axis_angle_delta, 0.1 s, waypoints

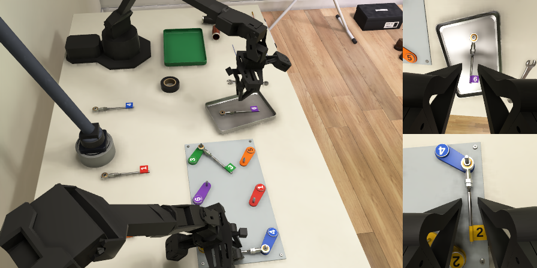R 336 -331 16, 50 0 -87, 0 -100 0, 24. L 422 106 85, -11 -3 -99, -1 100 -3, 24. Camera 204 -652 801, 9 65 -75, 99 -12 1

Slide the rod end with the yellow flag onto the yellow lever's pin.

right position: 0.0 0.0 -0.2; rotation: -0.53 -0.14 0.84 0.2; gripper: 0.0
left position: 0.0 0.0 -0.1; rotation: 0.79 0.52 -0.33 0.8; gripper: 2.4
